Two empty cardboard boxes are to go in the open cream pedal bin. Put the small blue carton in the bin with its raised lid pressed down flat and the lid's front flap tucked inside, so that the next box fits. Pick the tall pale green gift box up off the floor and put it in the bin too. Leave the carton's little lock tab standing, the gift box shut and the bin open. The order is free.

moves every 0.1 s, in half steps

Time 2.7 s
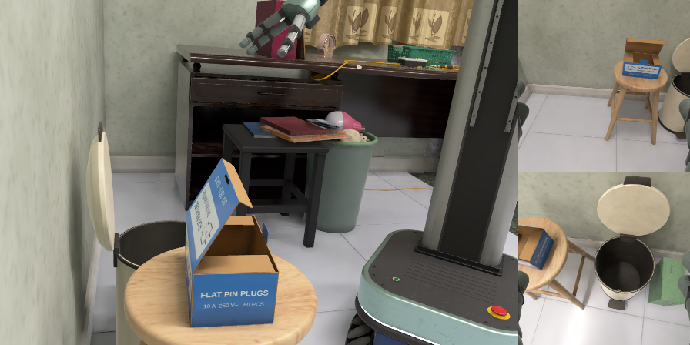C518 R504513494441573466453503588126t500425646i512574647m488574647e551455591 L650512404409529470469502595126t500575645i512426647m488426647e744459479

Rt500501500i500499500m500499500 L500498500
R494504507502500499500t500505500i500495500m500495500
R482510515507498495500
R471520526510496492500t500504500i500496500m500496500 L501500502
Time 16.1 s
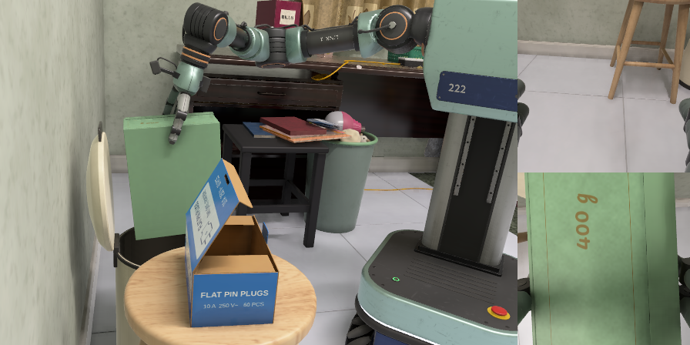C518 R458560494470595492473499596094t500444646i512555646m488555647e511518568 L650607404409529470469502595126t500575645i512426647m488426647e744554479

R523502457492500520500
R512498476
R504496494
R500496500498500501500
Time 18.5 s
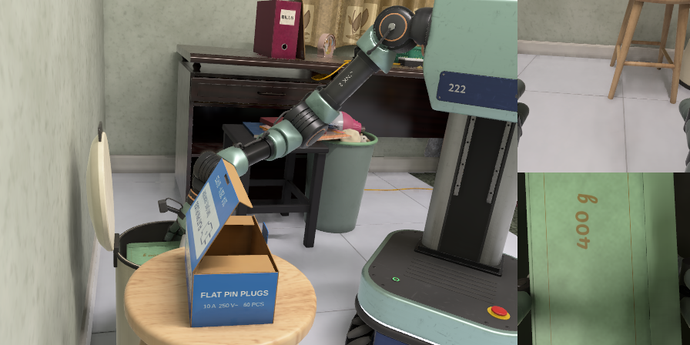C518 R460638488463592490474500596094t500444646i512555646m488555647e536563549 L650607404409529470469502595126t500575645i512426647m488426647e744554479

R502558499
R501536502
R500514500
hold
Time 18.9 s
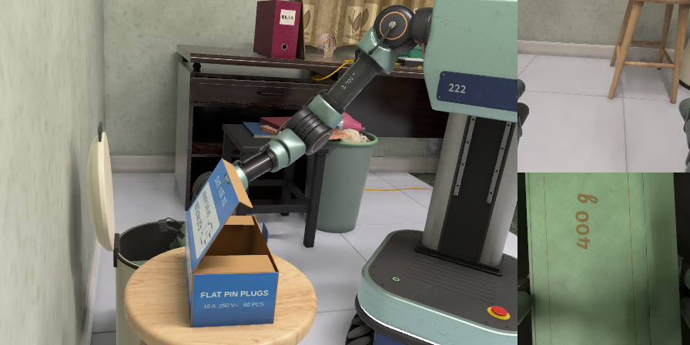C518 R460647488463592489474500596094t500444646i512555646m488555647e538565543 L650607404409529470469502595126t500575645i512426647m488426647e744554479

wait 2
Rt500509501i500492501m500492501
Rt500499500i500500501m500500501
R501494502t500498500i500501500m500502500
Rt500497500i500502500m500502500
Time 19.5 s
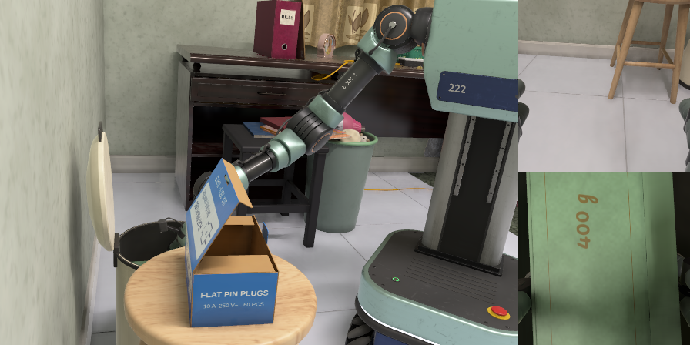C518 R461647488462592489474500596099t500441646i512557647m488557647e538565544 L650607404409529470469502595126t500575645i512426647m488426647e744554479

R500494500t500497500i500503500m500503500
R500490500t500493500i500508500m500507500
R501472502t500492500i500508500m500508500
R501450502
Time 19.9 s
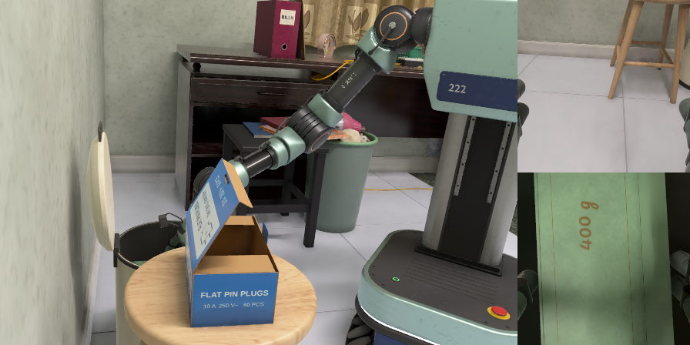C518 R461643488462592490474500596114t500433646i512565647m488565647e538564545 L650607404409529470469502595126t500575645i512426647m488426647e744554479

R500422500
R500404500
R500392500
R500390500
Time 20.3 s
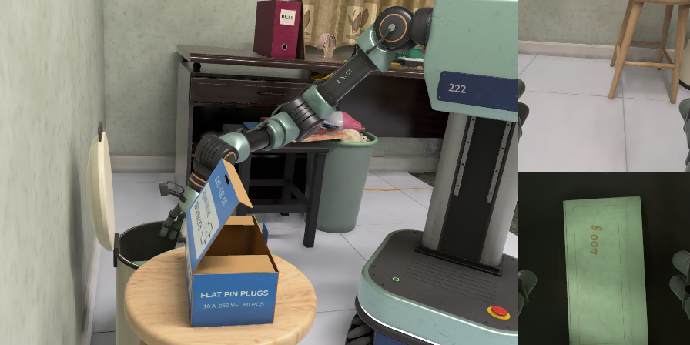C518 R460622488462592489474500596117t500432646i512566647m488566647e533559554 L650607404409529470469502595126t500575645i512426647m488426647e744554479

R503388497500496500500
R507392489499490503500
R513396478499482503500
R520400469500474504500
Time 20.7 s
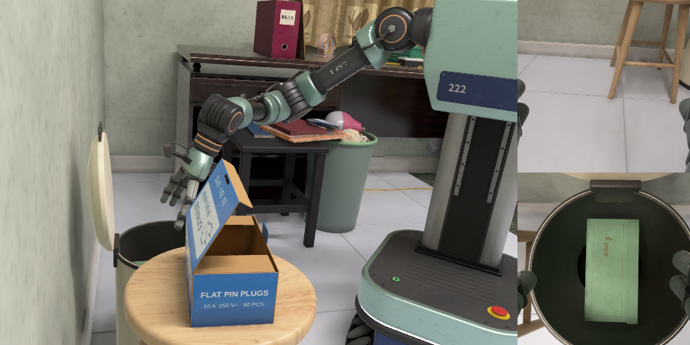C518 R463600485461591485464500593117t500432646i512566647m488566647e526550562 L650607404409529470469502595126t500575645i512426647m488426647e744554479

R524410461498466505500
R527424458496464506500
R526428456496464506500
R526430456496462506500
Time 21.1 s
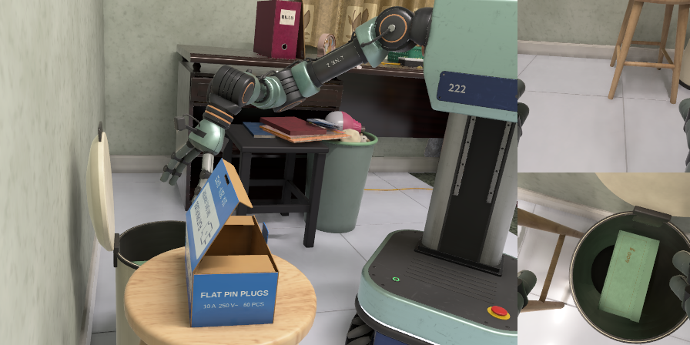C518 R468583475463589473441500581117t500432646i512566647m488566647e521543564 L650607404409529470469502595126t500575645i512426647m488426647e744554479

R526428456494462507500
R525430459493464505500
R526432456493464505500
R529430451493462505500
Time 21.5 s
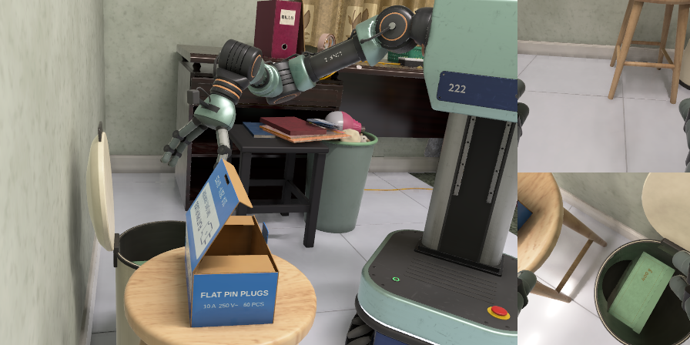C518 R474569465468586460421500562117t500432646i512566647m488566647e517538562 L650607404409529470469502595126t500575645i512426647m488426647e744554479

R530436448493464505500
R531438446491464505500
R533446445491464505500
R536448442489464504500
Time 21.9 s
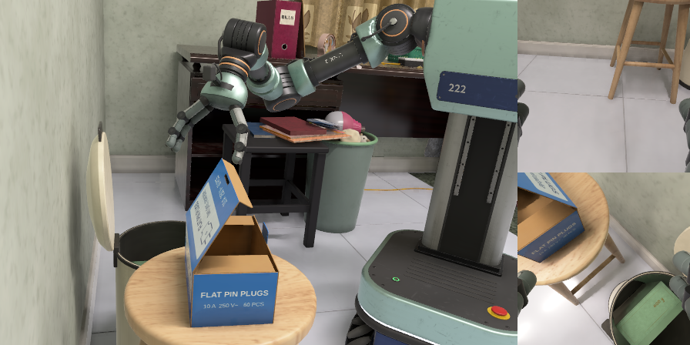C518 R481556453478582447408500538117t500432646i512566647m488566647e517541554 L650607404409529470469502595126t500575645i512426647m488426647e744554479

R538450435488464502500
R539454432489464504500
R540460430488464502500
R541464427488466502500
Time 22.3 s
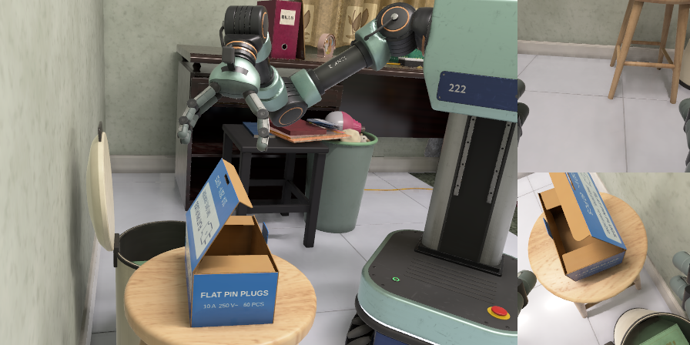C518 R490547438493577437401500512117t500432646i512566647m488566647e519547538 L650607404409529470469502595126t500575645i512426647m488426647e744554479

R542466425485466501500
R541470432487468500500
R532478448489476500500
R523484464494484500500
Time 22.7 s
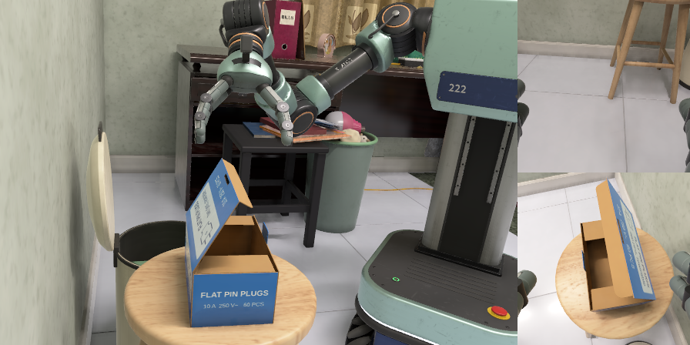C518 R498542424506571430400500491117t500432646i512566647m488566647e523549521 L650607404409529470469502595126t500575645i512426647m488426647e744554479

R511490483
R502496495498498501500
R501498502
R501498502
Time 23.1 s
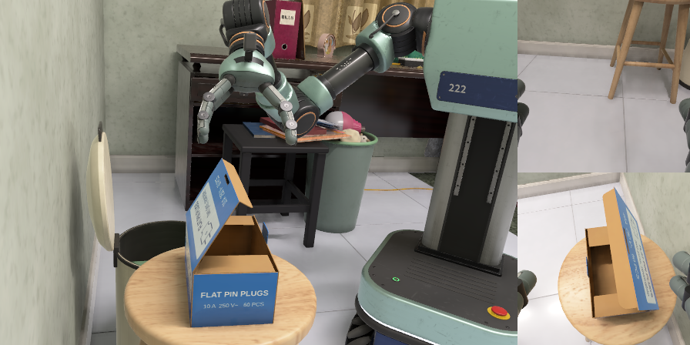C518 R499541423508571430401500489117t500432646i512566647m488566647e524549519 L650607404409529470469502595126t500575645i512426647m488426647e744554479

hold
hold
hold
R499498503
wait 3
R505510483
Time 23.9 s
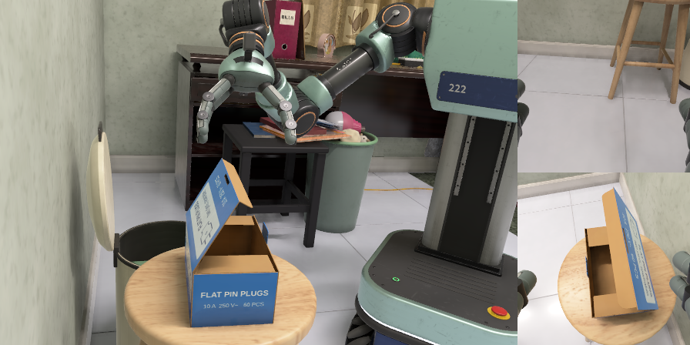C518 R499541423508571430401500489117t500432646i512566647m488566647e524549519 L650607404409529470469502595126t500575645i512426647m488426647e744554479

R510524464
R517536447
R521540443
R531542450
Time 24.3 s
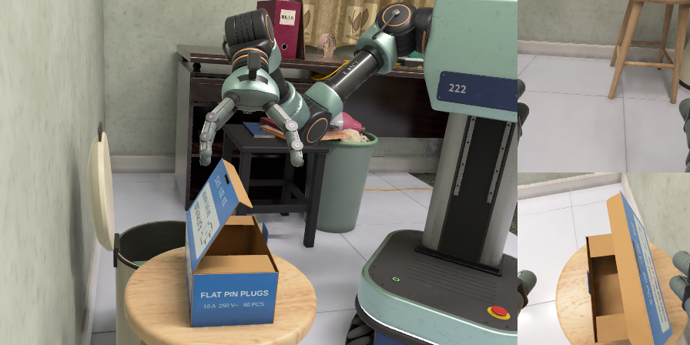C518 R502548413508571430401500489117t500432646i512566647m488566647e531552510 L650607404409529470469502595126t500575645i512426647m488426647e744554479

R537540463
R545538483
R549538499
R546540509
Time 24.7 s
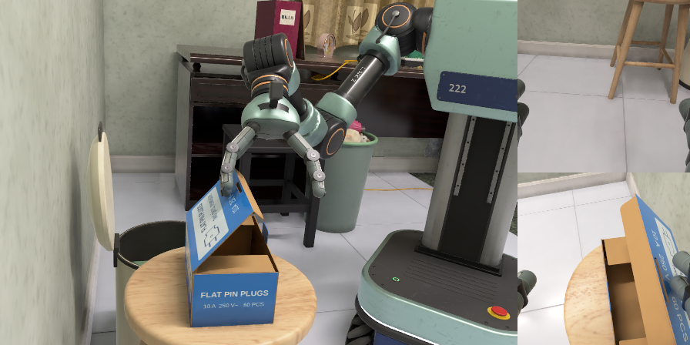C518 R511557408507571430401500489117t500432646i512566647m488566647e540558507 L650607404409529470469502595126t500575645i512426647m488426647e745554479

R540544509
R530542506
R521538505
R512530504
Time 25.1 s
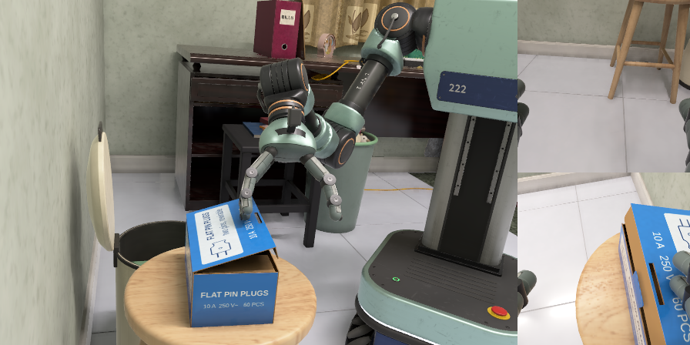C518 R518566409507571430401500489117t500432646i512566647m488566647e547564511 L650607404409529470469502595126t500575645i512426647m488426647e745554479

R508528504
R505524502
R505528502m500499500
R503522501
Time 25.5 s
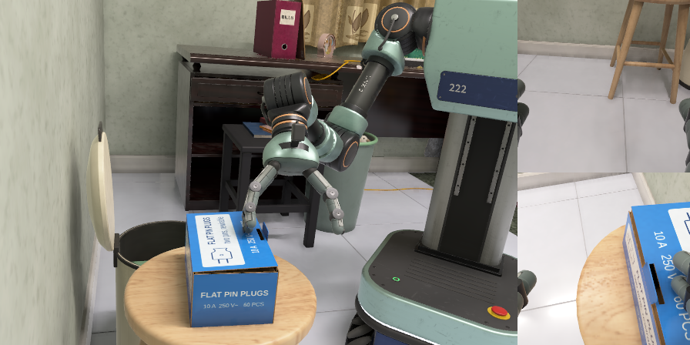C518 R519572410507571430401499489117t500432646i512566647m488567646e550566513 L650607404409529470469502595126t500575645i512426647m488426647e744554479

hold
hold
R487484505t500496500i500505500m500503501
R470468511503500501500t500493500i500508500m500506501
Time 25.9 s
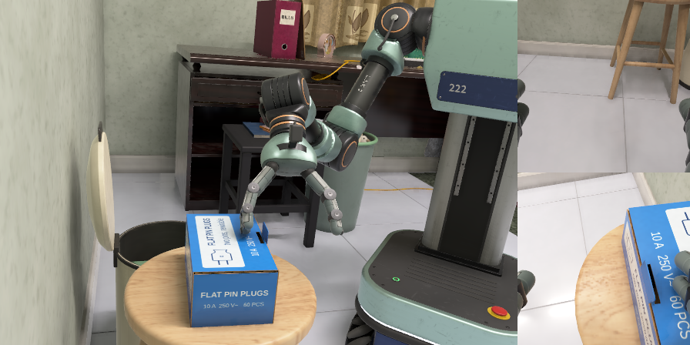C518 R517570410507571430401499489123t500429646i512569647m488570647e549566513 L650607404409529470469502595126t500575645i512426647m488426647e744554479

R442464517506500504500m500506500
R423476522507500506500
R412486526507498508500
R418494526507498508500
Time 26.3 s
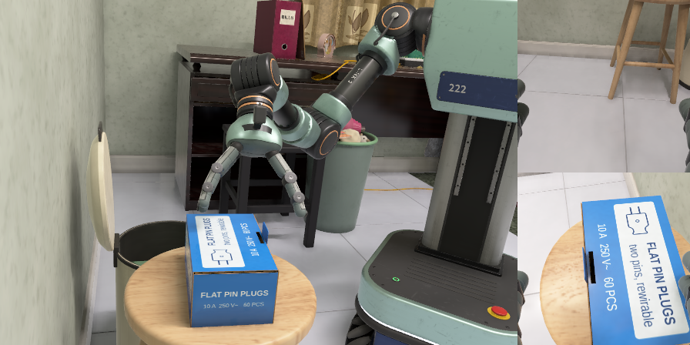C518 R501566415504575434401495488126t500425646i512574647m488574647e537559514 L650607404409529470469502595126t500575645i512426647m488426647e744554479

R437496519505500507500
R458498513502500506500
R478498508
hold
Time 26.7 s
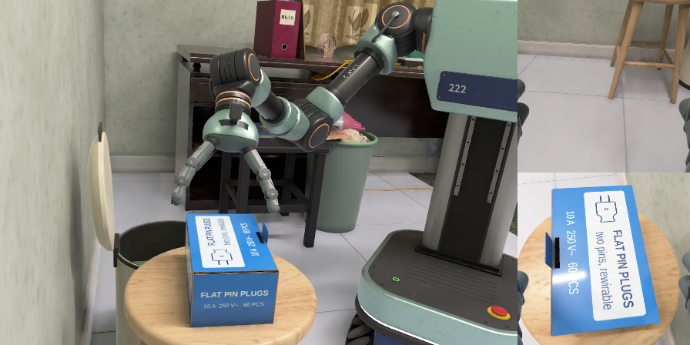C518 R493566417502576435401492487126t500425646i512574647m488574647e532555515 L650607404409529470469502595126t500575645i512426647m488426647e745554479

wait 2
Rt500498499i500501499m500501499
Rt500491495i500509496m500509496
Rt500482488i500519489m500519489
Rt500477483i500524485m500524485
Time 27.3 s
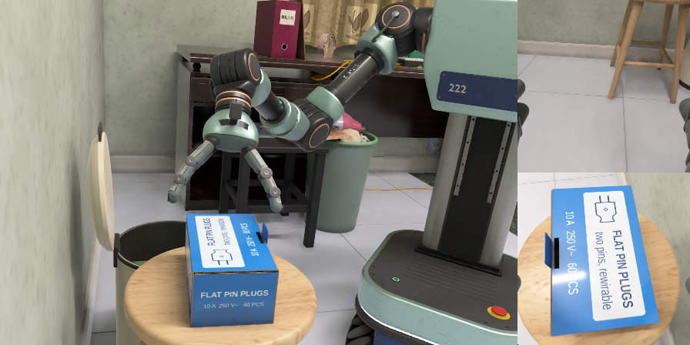C518 R493566417502576435401492488126t500416641i512583643m488583642e532555515 L650607404409529470469502595126t500575645i512426647m488426647e745554479

Rt500482485i500520486m500520486
hold
Rm500505496
hold
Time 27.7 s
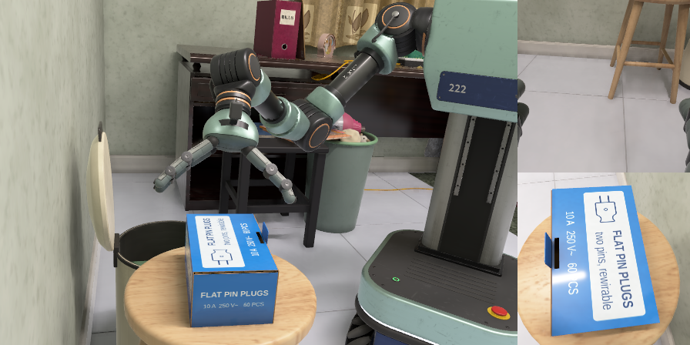C518 R493566417502576435401492488126t500398626i512602629m488602629e532555515 L650607404409529470469502595126t500575645i512426647m488426647e744554479

hold
R502516495t500508507i500490505m500490505
R503536490t500512510i500487508m500486508
R504548488t500512510i500489507m500488507
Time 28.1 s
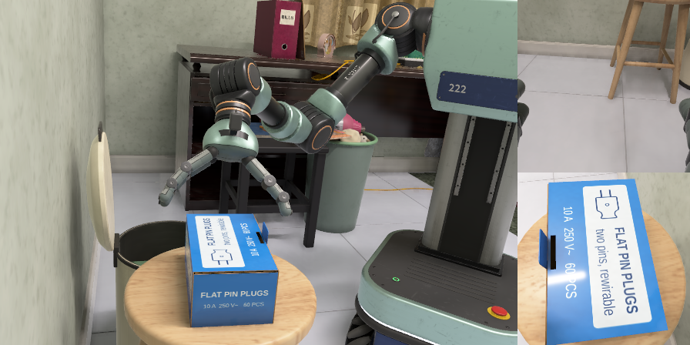C518 R493572416502576435401492488126t500407633i512592635m488592635e533556514 L650607404409529470469502595126t500575645i512426647m488426647e744554479

R503550486t500512509i500489508m500488508
R504546488t500504504i500493505m500495504
R503536490t500505503i500493504m500496503
R500516496500500500500t500502501
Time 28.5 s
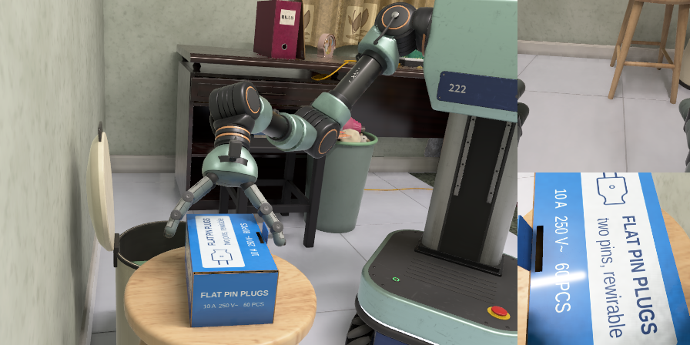C518 R494581413502576435401492487126t500415639i512583641m488585640e537558513 L650607404409529470469502595126t500575645i512426647m488426647e744554479

Rt500508504i500492504m500494503
Rt500502501i500498501m500498501
Rt500507504i500494503m500494503
Rt500501501i500498502m500498502
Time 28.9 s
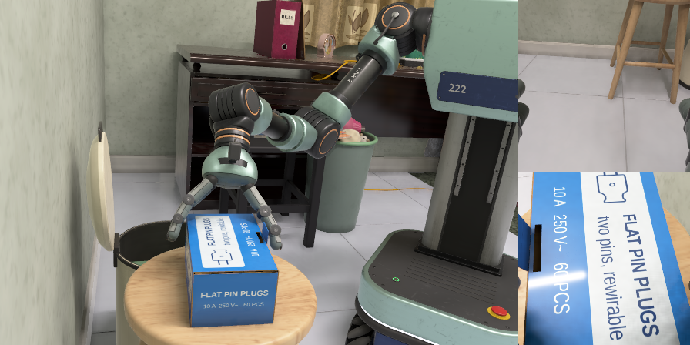C518 R494581413502576435401492487126t500420643i512578644m488580643e537558513 L650607404409529470469502595126t500575645i512426647m488426647e744554479

Rt500502502i500497502m500497502
Rt500502501i500497502m500497502
Rt500504502i500495502m500495503
Rt500504502i500495501
Rt500504502i500496501m500495502
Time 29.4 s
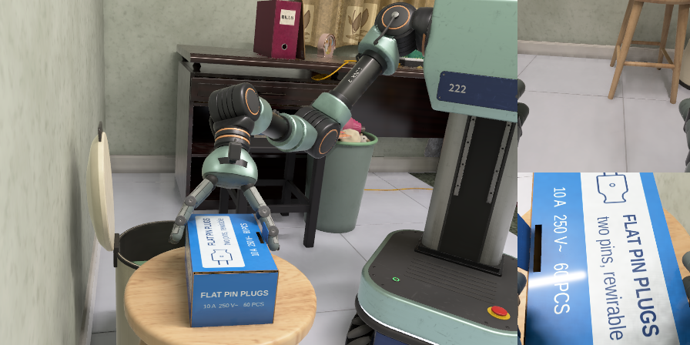C518 R494581413502576435401492487126t500424645i512573646m488576646e537558513 L650607404409529470469502595126t500575645i512426647m488426647e744554479

Rt500503501i500495500m500495501
Rt500503500i500495500m500495500
Rt500503500i500495500m500495500
Rt500504500i500495500m500495500
Rt500504500i500496500m500495500
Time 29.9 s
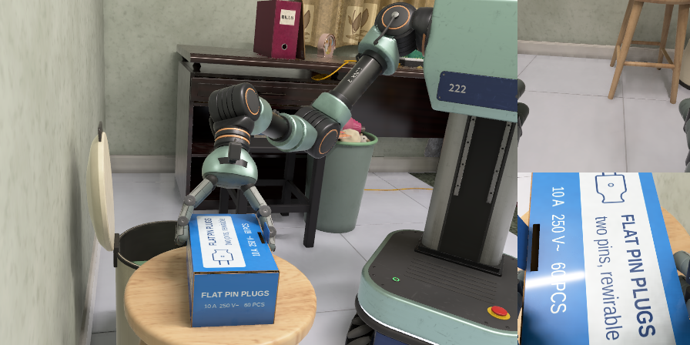C518 R494581413502576435401492487116t500431646i512563647m488566647e537558513 L650607404409529470469502595126t500575645i512426647m488426647e744554479

Rt500504500i500496500m500495500
Rt500504500i500496500m500495500
Rt500502500i500496500m500499500
Rt500501500i500499500m500499500
Rt500506502i500496501m500496501
Rt500511503i500493502m500492502
Rt500512503i500491502m500491502
R501496502t500512502i500489501m500490501
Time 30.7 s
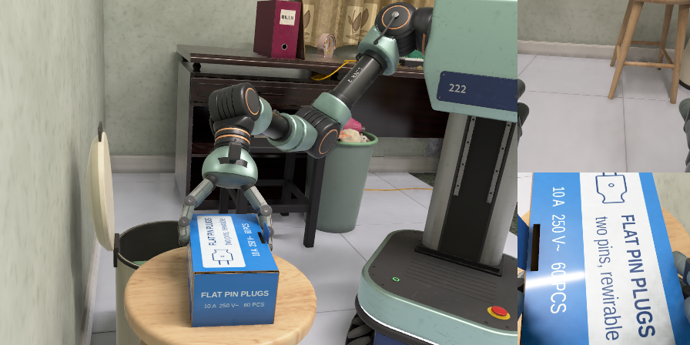C518 R494581413502576435401492487109t500434646i512561647m488561647e537558513 L650607404409529470469502595126t500575645i512426647m488426647e744554479

R500478506500502500500
R497460514500506500500m500492501
R487460541500518500500t500512502
R482474566500528500500
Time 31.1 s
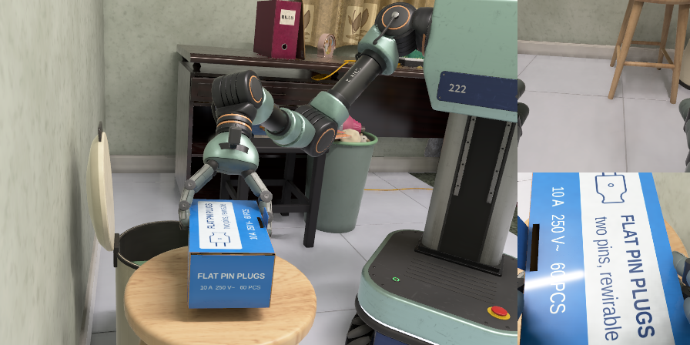C518 R492575417498576435401492494108t500435646i512560647m488560647e535558516 L650607404409529470469502595126t500575645i512426647m488426647e744554479

R481488580500534500500
R479494582500536500500
R477498583500536500500
R477500583500536500500
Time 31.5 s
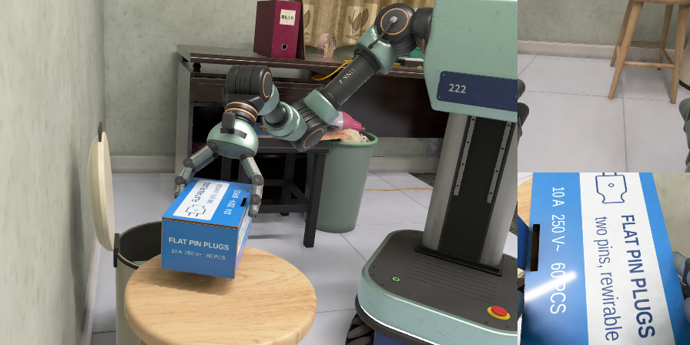C518 R487573434481576438402492520108t500435646i512560647m488560647e531560536 L650607404409529470469502595126t500575645i512426647m488426647e744554479

R477500583500536500500
R476500584500536500500
R476500584500536500500
R475502582499536498500
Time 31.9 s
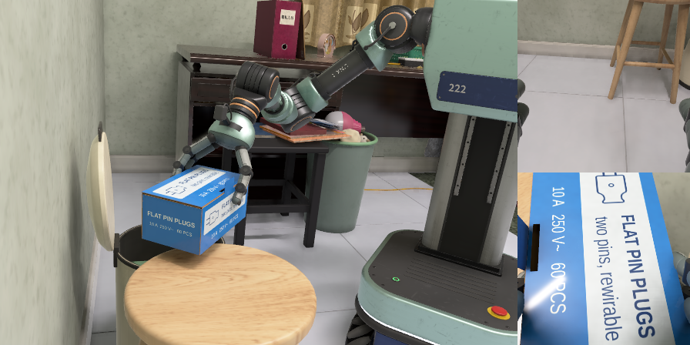C518 R482574452465576446411491545108t500435646i512560647m488560647e526552556 L650607404409529470469502595126t500575645i512426647m488426647e744554479

R475502582499538498500
R474504580500538500500
R474506580500536500500
R475510577500536500500
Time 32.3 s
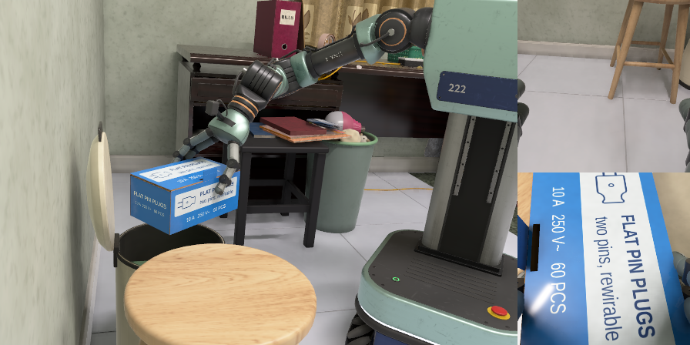C518 R475575470452576457427492568108t500435646i512560647m488560647e518532573 L650607404409529470469502595126t500575645i512426647m488426647e744554479

R479520570500536500500
R482532560500536500500
R482550556500538500500
R484564549500538500500
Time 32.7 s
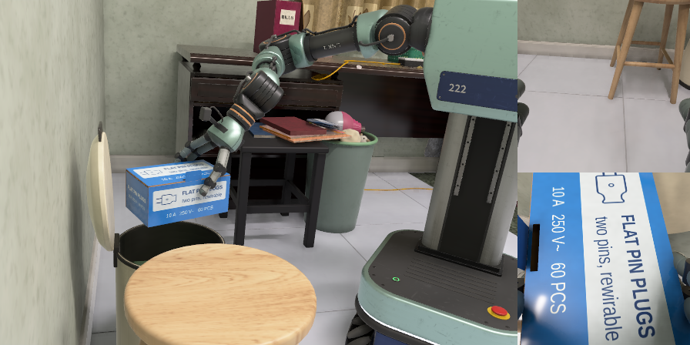C518 R471583484442576471448492585108t500435646i512560647m488560647e517524577 L650607404409529470469502595126t500575645i512426647m488426647e744554479

R488572536500534500500
R491576527500532500500
R496562518500524500500
R499542513501516502500
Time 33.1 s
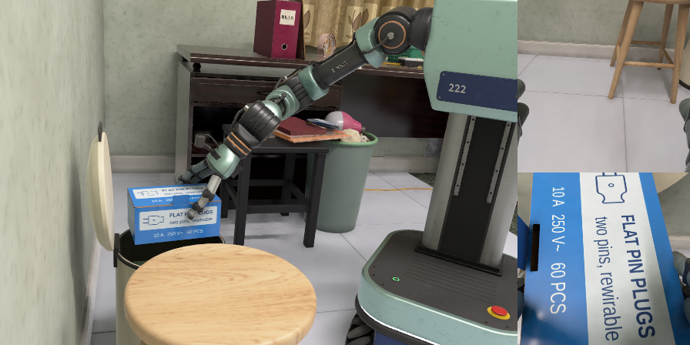C518 R468598490437577485468492595108t500435646i512560647m488560647e530548574 L650607404409529470469502595126t500575645i512426647m488426647e744554479

R500520506501508502500
hold
hold
hold
R499514503
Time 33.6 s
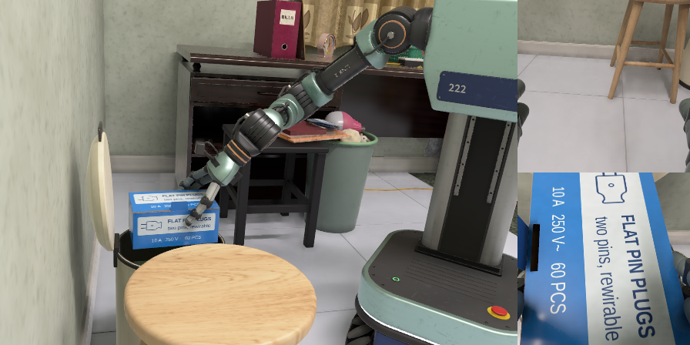C518 R468601491436576488472492596108t500435646i512560647m488560647e533551572 L650607404409529470469502595126t500575645i512426647m488426647e744554479

R498532505498498501500
R500542504
R501542502
R500544500
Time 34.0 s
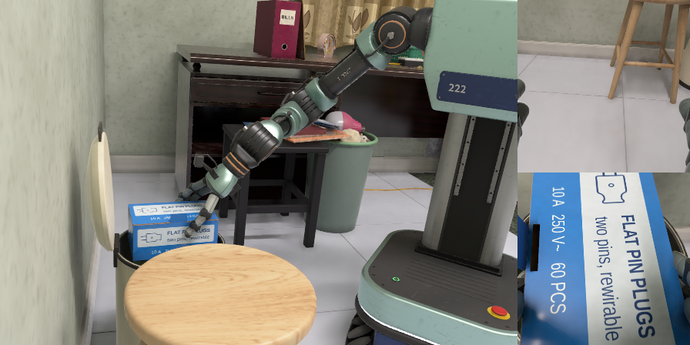C518 R468610491436576487471493595108t500435646i512560647m488560647e537556571 L650607404409529470469502595126t500575645i512426647m488426647e744554479

R500546500
R501548502
R501544502
R502536499
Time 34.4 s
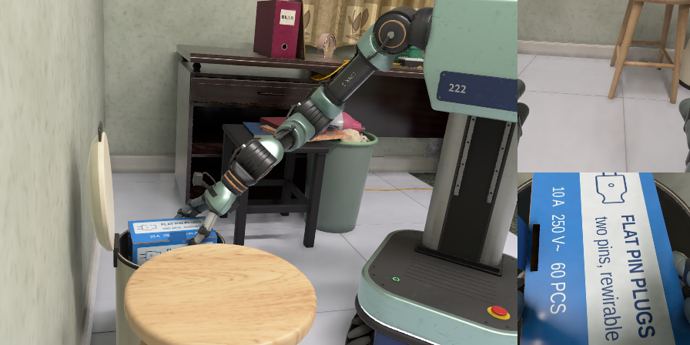C518 R468620492436576487471492595108t500435646i512560647m488560647e543562568 L650607404409529470469502595126t500575645i512426647m488426647e744554479

R502526499
R500514500
R501504502
hold
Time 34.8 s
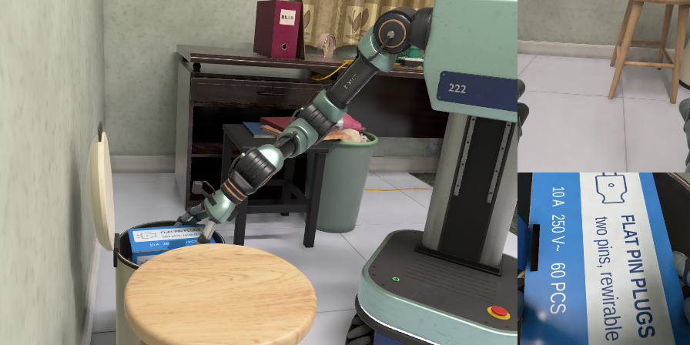C518 R468624492436576487471492595108t500435646i512560647m488560647e545563566 L650607404409529470469502595126t500575645i512426647m488426647e744554479

hold
R500496500t500508501i500492501m500494501
Rt500503501i500497501m500498501
R499496498t500499500i500501500m500501500
R501496497t500498500i500502500m500502500
R502494499t500498500i500503500m500503500
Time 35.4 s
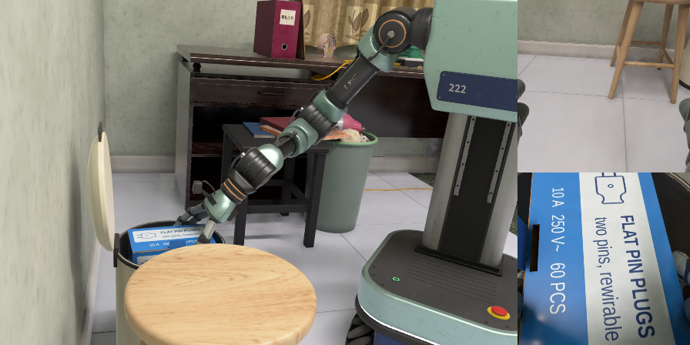C518 R468624491436576487471492595112t500432645i512562647m488562646e545563566 L650607404409529470469502595126t500575645i512426647m488426647e744554479

Rt500497500i500504500m500504500
R500496500t500490498i500512499m500513499
R502494499t500490498i500514498m500514498
R507480502
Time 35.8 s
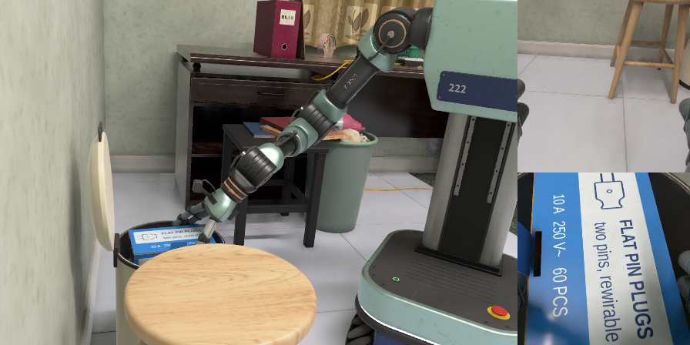C518 R468623491436576486471493595126t500423644i512573646m488575646e544563566 L650607404409529470469502595126t500575645i512426647m488426647e744554479

R510462505m500503499
R515442507
R521430509
R528422511
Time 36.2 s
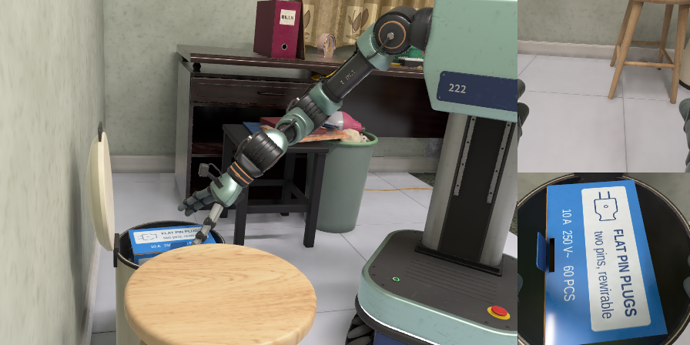C518 R471612492436576486471493595126t500420643i512578645m488578645e540557573 L650607404409529470469502595126t500575645i512426647m488426647e744554479

R529418510
R527420509
R525428510
R520446508
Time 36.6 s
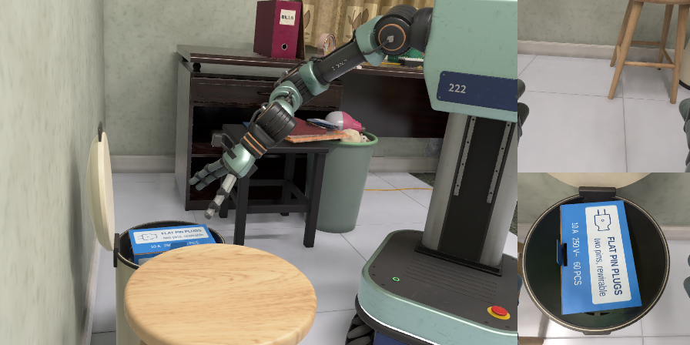C518 R477595494436576486471493595126t500420643i512578645m488578645e528540580 L650607404409529470469502595126t500575645i512426647m488426647e744554479

R515464505
R508480504
hold
hold
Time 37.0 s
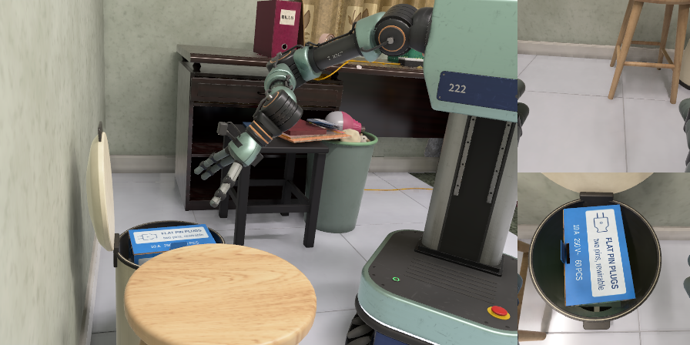C518 R479590495436576486471493595126t500420643i512578645m488578645e523531581 L650607404409529470469502595126t500575645i512426647m488426647e744554479

hold
hold
hold
hold
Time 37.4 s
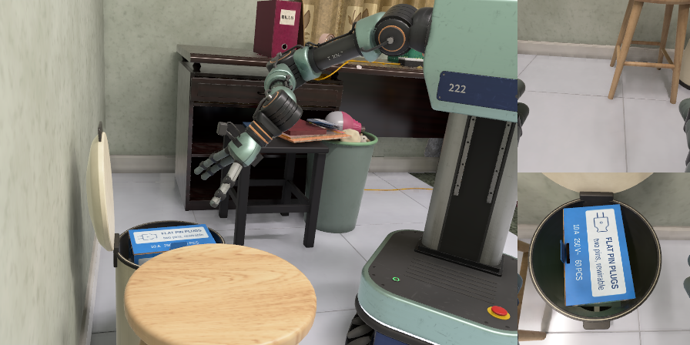C518 R479590495436576487471493595126t500420643i512578645m488578645e523532581 L650607404409529470469502595126t500575645i512426647m488426647e744554479

hold
hold
hold
hold
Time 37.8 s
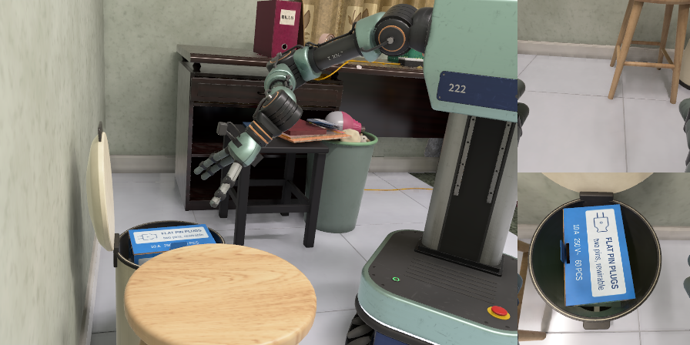C518 R479590495436576487471493595126t500420643i512578645m488578645e523532581 L650607404409529470469502595126t500575645i512426647m488426647e744554479

done
